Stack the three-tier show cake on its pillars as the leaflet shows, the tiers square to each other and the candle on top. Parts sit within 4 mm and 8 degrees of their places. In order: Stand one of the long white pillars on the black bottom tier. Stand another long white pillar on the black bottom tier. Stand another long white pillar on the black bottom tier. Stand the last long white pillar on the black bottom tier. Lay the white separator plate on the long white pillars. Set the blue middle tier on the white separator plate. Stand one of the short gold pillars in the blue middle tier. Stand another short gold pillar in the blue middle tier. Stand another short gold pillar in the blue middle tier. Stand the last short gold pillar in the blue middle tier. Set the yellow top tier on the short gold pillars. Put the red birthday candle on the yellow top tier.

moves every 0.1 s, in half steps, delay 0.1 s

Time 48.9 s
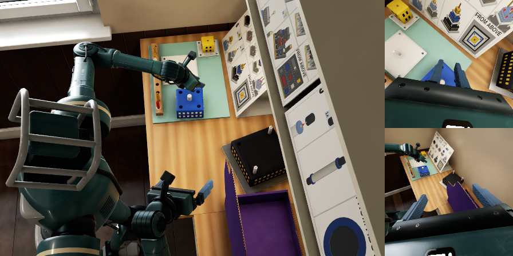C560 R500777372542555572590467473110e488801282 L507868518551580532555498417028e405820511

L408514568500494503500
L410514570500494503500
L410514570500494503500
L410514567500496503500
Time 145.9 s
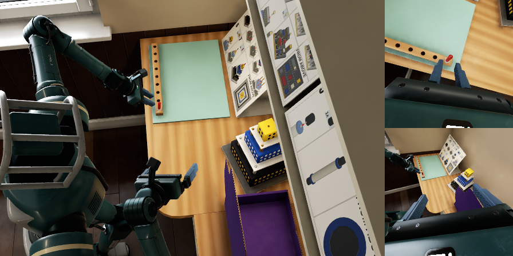C560 R490777383533555576593467484110e489801292 L460880504557582510519499402028e376783510

hold
L504510499
L513520500
L522536503
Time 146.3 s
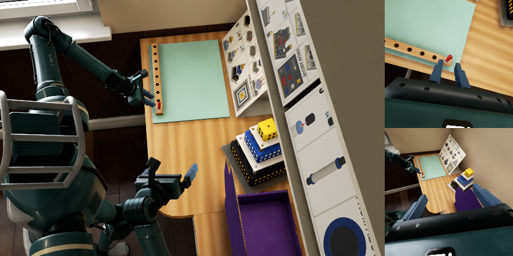C560 R490777382533555576593467484110e489801292 L461881504557582510519499402028e376784511

L528548504
L527548502
L522540503
L515530503
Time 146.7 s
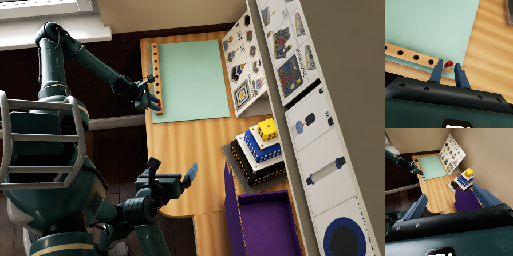C560 R490777383533556576593467484110e489801292 L467890505557582510519499402028e381793513

L511522501501502502480
L506510501
L503502500500500500500
hold
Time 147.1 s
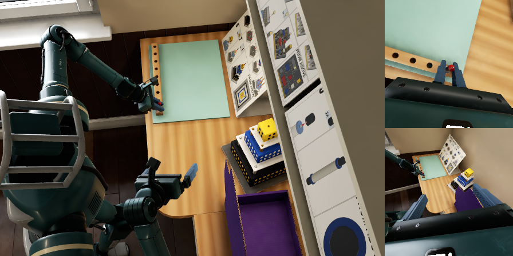C560 R490777383533555576593467484110e489801292 L468894506556582511519501402012e384798514

L501500494
hold
L501500494497500500497
L501500494497500500497
L501500494497500500497
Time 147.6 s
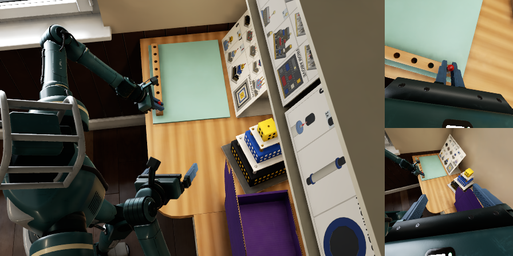C560 R490777383533555576593467484110e489801292 L468894506556582511519500402011e384798514

L501498494497500500497
L501486494497502500497
L501466494
L502436493
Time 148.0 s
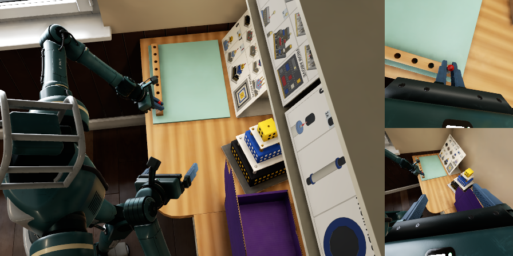C560 R490777383533556576593467484110e489801292 L469892506556582510518500402011e384797514

L507410492500500497500
L515398491500502497500
L531398484
L546406475499502498500
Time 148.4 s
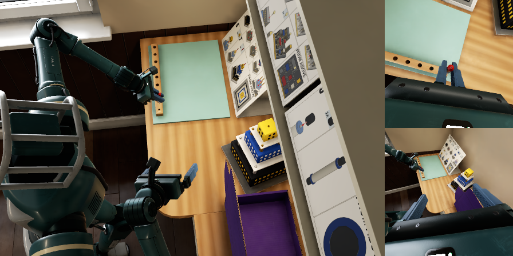C560 R490777382533555576593467484110e489801292 L471873504557581510517499402011e379788512

L560416466500502497500
L571430458500502497500
L580440453500502497500
L586448451500502497500
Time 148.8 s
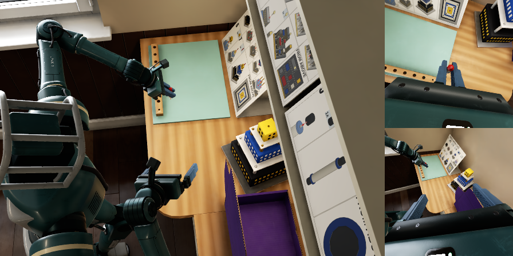C560 R490777383533555576593467484110e489801292 L484856496559581509516499401011e381791513

L589452452500502497500
L588454450500502497500
L587454448500502497500e607564485
L587454448500502497500
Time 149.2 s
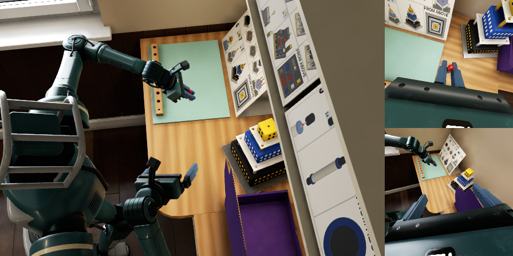C560 R490777383533556576593467484110e489801292 L503846485560580508514499401011e400810514

L588452450500502497500
L587454448500502497500
L587454448500504497500
L587454448500504497500
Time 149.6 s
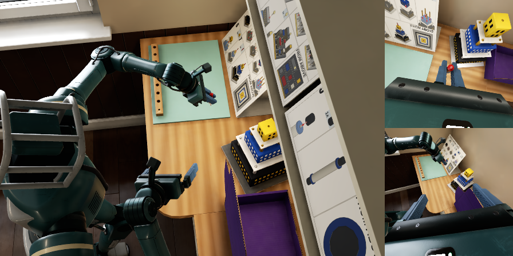C560 R490777383533556576593467484110e489801292 L522836475561579507512499401011e424818507

L586452451502502496500
L585452450
L585452450500502497500
L583456451499502496500
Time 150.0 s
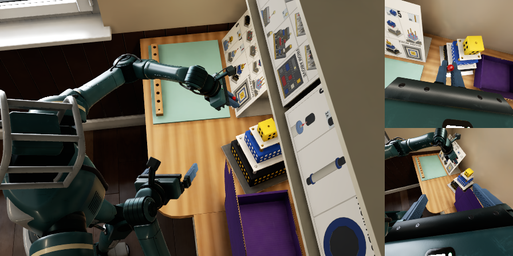C560 R490777383533556576593467484110e489801292 L540825464563578506510500401011e445816496

L577458456499502496500
L556468467500502497500
L535480480
L517492492
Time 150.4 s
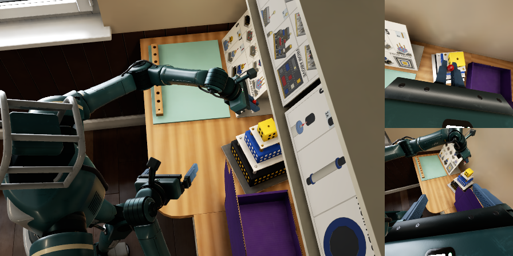C560 R490777382533555576593467484110e489801292 L554818455564577505508500400011e459809484

hold
hold
hold
hold
L511502494
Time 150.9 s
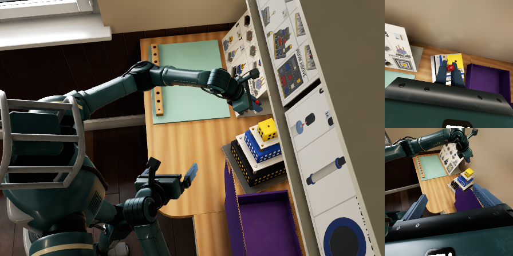C560 R490777383533555576593467484110e489801292 L556817455564576505509499400011e460808482

L525504486497500500500
L543510474494500502500
L552518470495500504500
L543530474497500502500
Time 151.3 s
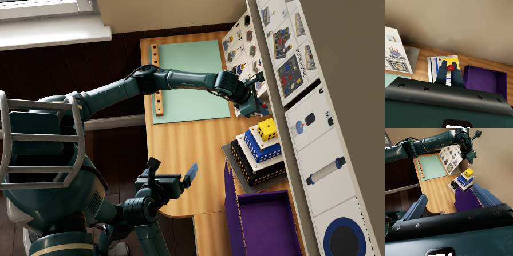C560 R490777383533556576593467484110e489801292 L563819451564577503509497400011e463807477

L528540484
L514538495
L504528499
L500524500
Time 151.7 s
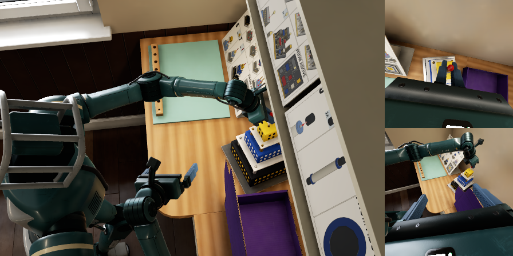C560 R490777383533556576593467484110e489801292 L568826448563578502509496400011e467808471

L498528501
L500526500
L500520500
hold
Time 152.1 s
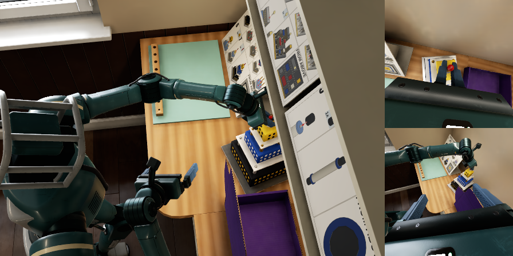C560 R490777383533555576593467484110e489801292 L568831448563577502509496400011e466811471

hold
L500500500
hold
hold
L500502500
hold
L500504500
L500504500500500500517
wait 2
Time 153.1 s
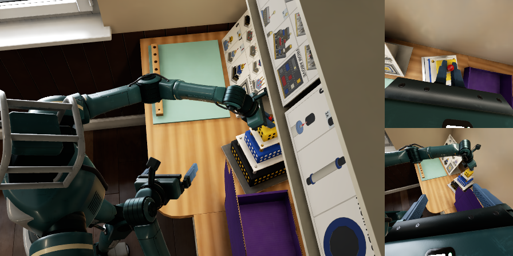C560 R490777383533555576593467484110e489801292 L568832448563577502509496400011e466812472

hold
hold
L496492501
L490476500
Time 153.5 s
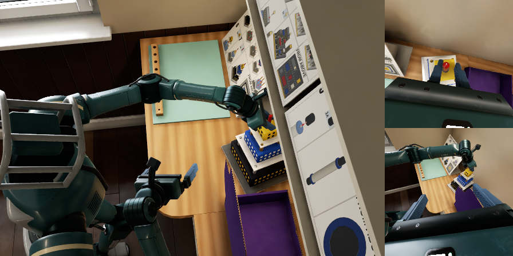C560 R490777383533555576593467484110e489801292 L568832448563577502509496400028e466812472

L482444499
L472424499500500500540
L463416498500500500540
L462422499500500500540
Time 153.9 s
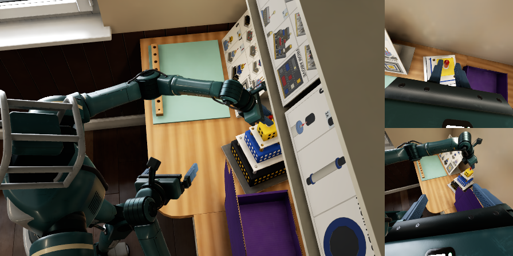C560 R490777383533555576593467484110e489801292 L564822448563577502509496400032e465808474

L472442499500500500538
L482464499
L492484499
hold
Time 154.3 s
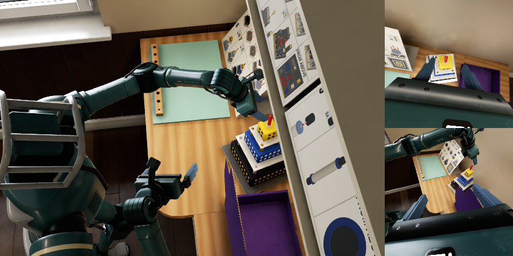C560 R490777383533555576593467484110e489801292 L557810448564577502509496400068e464803477

L500500500
hold
hold
hold
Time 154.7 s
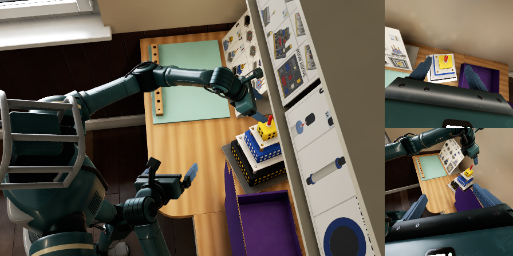C560 R490777383533555576593467484110e489801292 L557809448563577502509496400079e464803477

hold
hold
hold
hold
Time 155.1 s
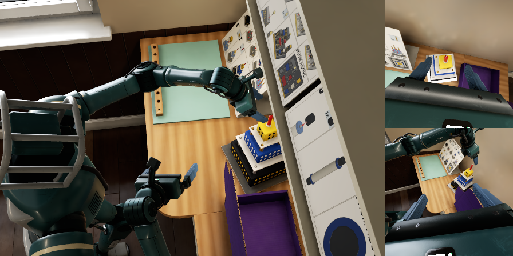C560 R490777383533555576593467484110e489801292 L557809448563577502509496400079e464803477

hold
hold
hold
hold
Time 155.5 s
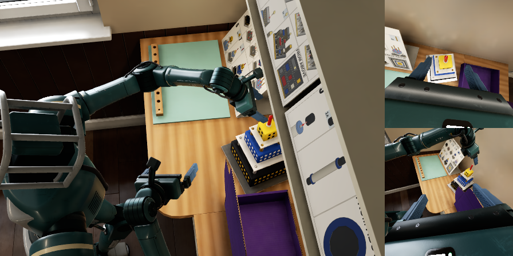C560 R490777383533555576593467484110e489801292 L557809448563577502509496400079e464803477

done
